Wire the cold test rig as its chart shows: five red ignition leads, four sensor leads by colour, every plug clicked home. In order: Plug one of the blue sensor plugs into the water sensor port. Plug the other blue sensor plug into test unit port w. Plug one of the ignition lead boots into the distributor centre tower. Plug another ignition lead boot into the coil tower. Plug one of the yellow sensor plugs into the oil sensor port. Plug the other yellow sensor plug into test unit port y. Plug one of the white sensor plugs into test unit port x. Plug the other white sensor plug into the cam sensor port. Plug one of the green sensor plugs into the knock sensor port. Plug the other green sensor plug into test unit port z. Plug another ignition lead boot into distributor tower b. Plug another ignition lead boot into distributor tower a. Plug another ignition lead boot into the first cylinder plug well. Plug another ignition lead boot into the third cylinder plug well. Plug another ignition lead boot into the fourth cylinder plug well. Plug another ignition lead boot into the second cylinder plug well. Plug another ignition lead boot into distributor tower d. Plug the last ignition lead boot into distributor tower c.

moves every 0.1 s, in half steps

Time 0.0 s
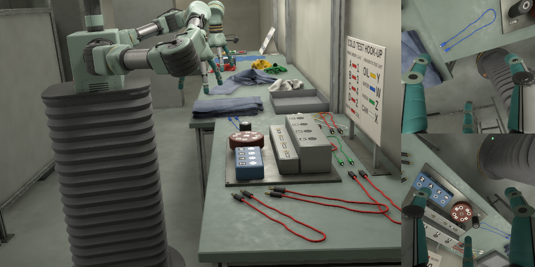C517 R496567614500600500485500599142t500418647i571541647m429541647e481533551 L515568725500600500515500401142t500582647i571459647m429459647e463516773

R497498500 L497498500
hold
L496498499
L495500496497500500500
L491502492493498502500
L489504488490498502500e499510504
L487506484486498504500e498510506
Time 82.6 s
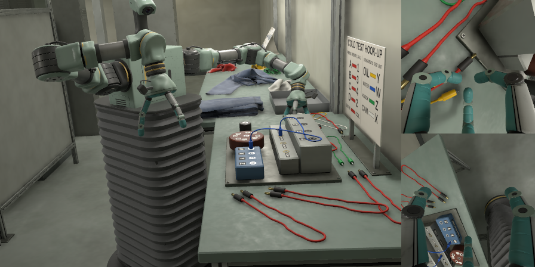C517 R469581546515597479444526579142t500418647i571541647m429541647e391530549 L592630685481581444474441424026t500521633i518489632m482490632e556561766

R497498500 L518528447500490500500
L512528461
L505526475
L499522492
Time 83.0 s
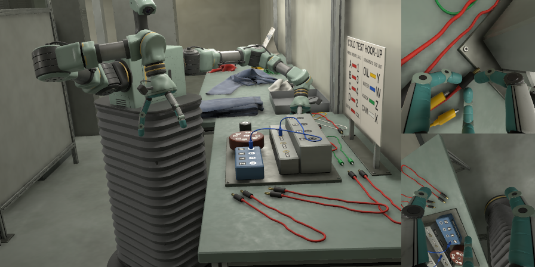C517 R470582546515597479444526579142t500418647i571541647m429541647e391530549 L595635678483581444477441422026t500521633i518489632m482490632e559563760

L497514497t500495500i497502500m504502500
L497508500i496503500
L497510500501500498500m504502500
Lt500496500i496502500m504503500
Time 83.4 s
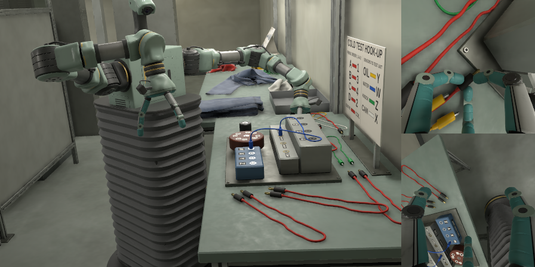C517 R469581546515597479444526579142t500418647i571541647m429541647e391530549 L595636678484580443477440423019t500519632i515492633m486492633e560563760

L497514503i498501500m504503500
L497516503i501500500m500500499
L496518505t500500499i497502498m503501498
Lt500496498i492504495m508504495
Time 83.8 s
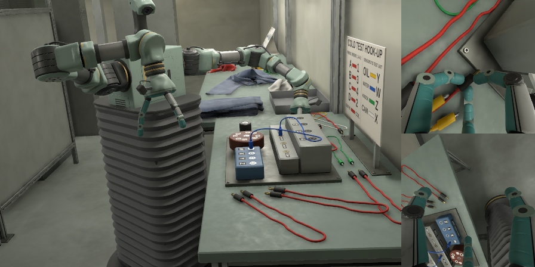C517 R469581546515597479444526579142t500418647i571541647m429541647e391530549 L595636677484580443477440423018t500520631i514493632m486493632e560563760

Lt500492496i488507492m512506492
L497506503i487506491m513506491
L497496503
L497482503
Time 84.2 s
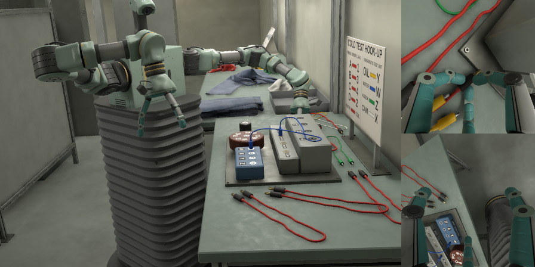C517 R469582546515597479444526579142t500418647i571541647m429541647e391530549 L595636678484581443477441423015t500517629i514493632m486494632e560563760

L497468503
L496454502
L496448502
L496452502t500498500
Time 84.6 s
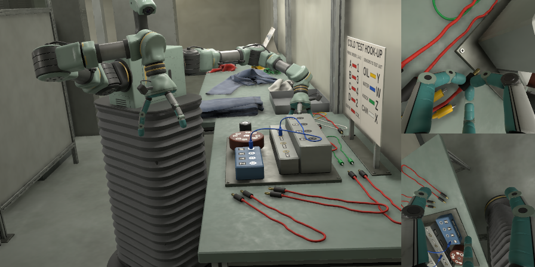C517 R469581546515597479444526579142t500418647i571541647m429541647e391530549 L595630678484581444477441422012t500513628i514494632m486495632e559562761

L497460500
L497474500
L498484499m514504491
Li487505491
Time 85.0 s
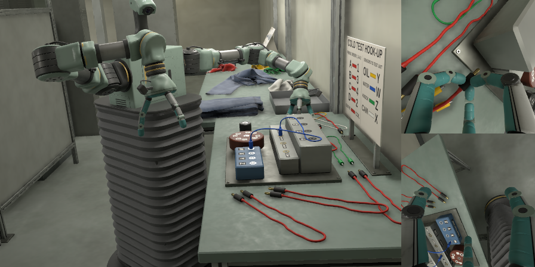C517 R469581546515597479444526579142t500418647i571541647m429541647e391530549 L594626678483581444477441422012t500513628i514494632m486495632e558561762

hold
Lm514503491
hold
L497486500498502499500
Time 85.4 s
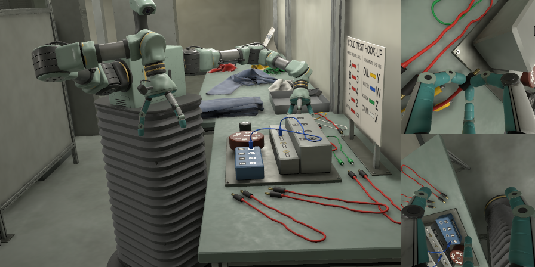C517 R469581546515597479444526579142t500418647i571541647m429541647e391530549 L595626678483581444477441422012t500513628i514494632m486495632e558561762

L496470499498506496500
L491448495496516489500i486504491
L482434490491532479500
L473428482488546471500
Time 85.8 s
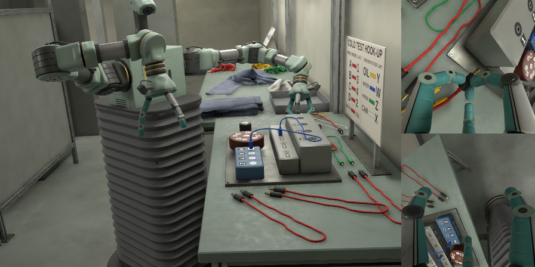C517 R470581546515597479444526579142t500418647i571541647m429541647e391530549 L594620677483581443469441425012t500513628i514494632m486495632e558560763

L465430476484554466500
L461438472486556464500
L458446469484556463500m515503490
L455454467484556463500
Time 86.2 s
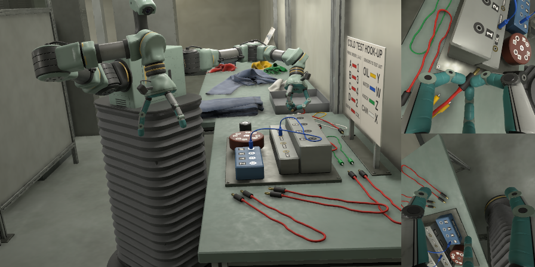C517 R469581546515597479444526579142t500418647i571541647m429541647e391530549 L588610673482579442438445444012t500513628i514494632m486495632e557558764

L450460466483556462500i486504490m515502490
L449464464483556462500
L447468463483554462500t500499500
L446470462483554462500
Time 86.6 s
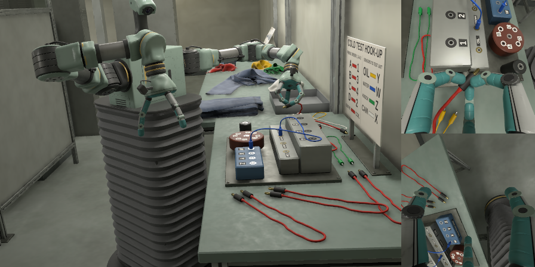C517 R469581546515597479444526579142t500418647i571541647m429541647e391530549 L580604666480578441412459476012t500513628i514494632m486495632e557558764

L446474462483554462500
L444478461483556462500
Re504504498 L444480461481556460500e510494482
L444482461481554460500
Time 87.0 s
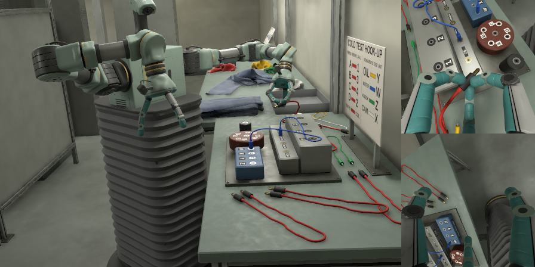C517 R469581546515597479444526579142t500418647i571541647m429541647e391530549 L571601660479577440403479508012t500513628i514494632m486495632e558558762

L444484461481554460500
L444488461481554460500m516501490
L446490459481554460500
L444492461480552459500t500499501
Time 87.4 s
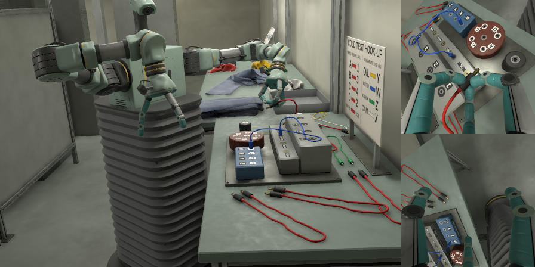C517 R469581546515597479444526579142t500418647i571541647m429541647e391531549 L564599654477576438406500534012t500513628i514494632m486495632e560557759

L444494461480552459500
L444496461480552459500i485504490
L444498461480552459500
L444500461480552459500
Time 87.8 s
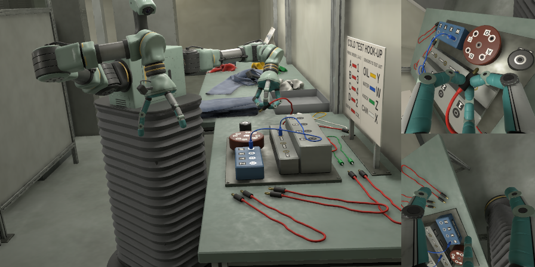C517 R469581546515597479444526579142t500418647i571541647m429541647e391531549 L554599647476574437426528561012t500513629i513494632m486495633e563558755

L446502462481552458500
L446504462481552458500
L447506463479552456500
L447510463478552458500
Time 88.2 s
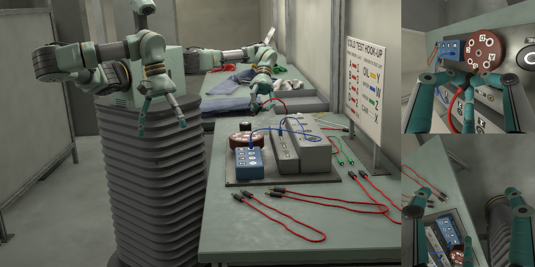C517 R469581546515597479444526579142t500418647i571541647m429541647e391531549 L546600640475573436455550574012t500513629i513494632m486495633e565560749

L450512466478552458500
L452516467478552458500m517500489e515512458
L456518468478550458500
L459524471477550457500i486505490
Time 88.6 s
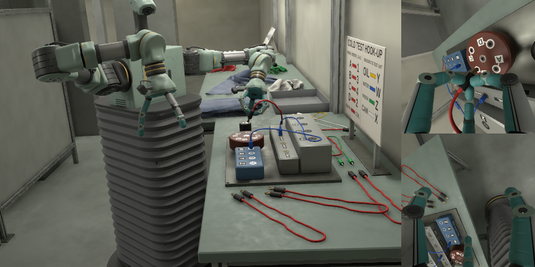C517 R469581546515597479444526579142t500418647i571541647m429541647e391531549 L539603634474571435491566575012t500513629i514493632m486495633e568562743

L462530473478550455500t500496498i485507491m515506490
L467534480480544459500
L478534486485534469500
L485528493490522481500t500496499i486508490m516504490
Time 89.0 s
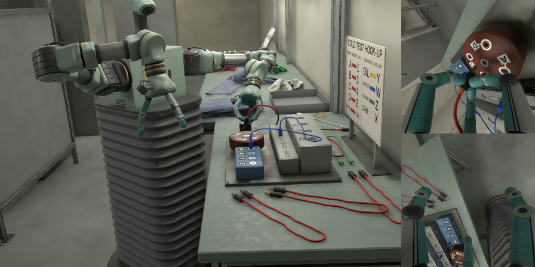C517 R469581546515597479444526579142t500418647i571541647m429541647e391531549 L534608631473570434520571567010t500511628i512493633m486499632e569566738

L491518498495512490500
Li485508489m516502490
L499500502t500496499m517502490
hold
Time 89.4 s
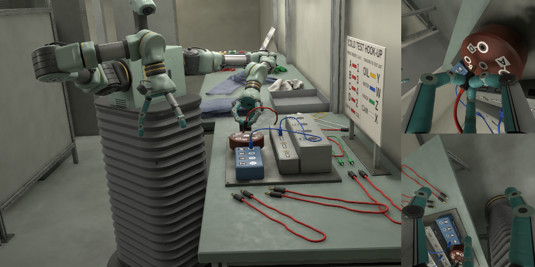C517 R469581546515597479444526579142t500418647i571541647m429541647e391531549 L533610631472569434526572564009t500510628i512493634m486499633e569567738

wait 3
L499498502
L500498503
hold
hold
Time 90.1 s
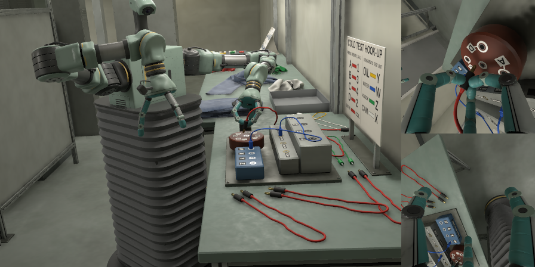C517 R469581546515597479444526579142t500418647i571541647m429541647e391531549 L534610631472569434526572564009t500510629i512493634m486499633e569567738

hold
L499498504510500495500
L499498507519500490500
L501496508527500486500
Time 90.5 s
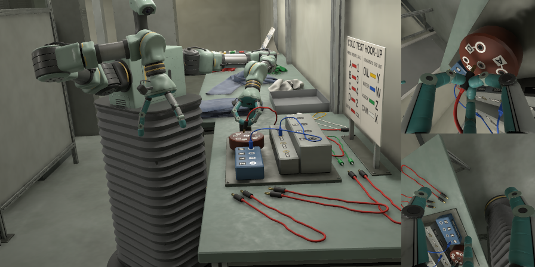C517 R469581546515597479444526579142t500418647i571541647m429541647e391531549 L534610632474574438528568568009t500510629i512493634m486499633e569566736

L501498508530500486500
L499498510532500487500
L501498508530500489500
L500502506523500491500
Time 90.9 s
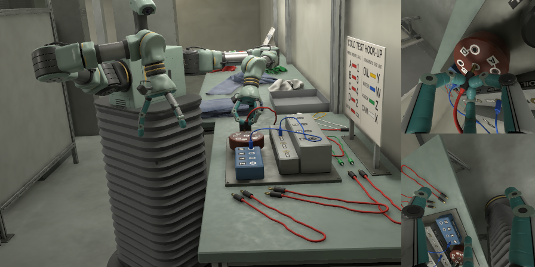C517 R469582546515597479444526579142t500418647i571541647m429541647e391531549 L534611633480585451532553578009t500510629i512493634m486499633e571561729

L500506500
L500510497
L500510494
L501508496
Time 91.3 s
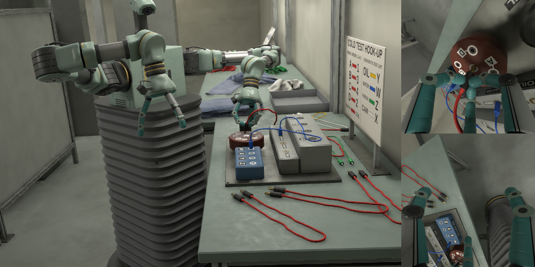C517 R469581546515597479444526579142t500418647i571541647m429541647e391531549 L535613633481587454533549580009t500510629i512493634m486499633e572560725

L500508500
L499508502
L497510503
L497506503508500496500
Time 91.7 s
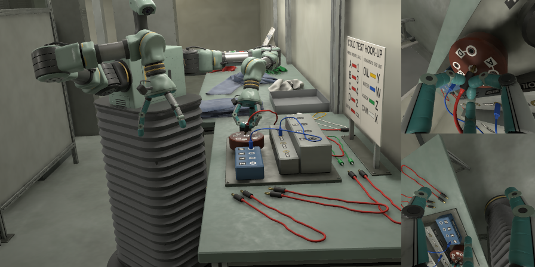C517 R469581546515597479444526579142t500418647i571541647m429541647e391531549 L535614632481587454533550580009t500509628i512492634m486499633e572561725

L496506505518500491500
L496506507526500488500
L496508507529500488500i485510489
L495508509530500489500t500498500i486510490
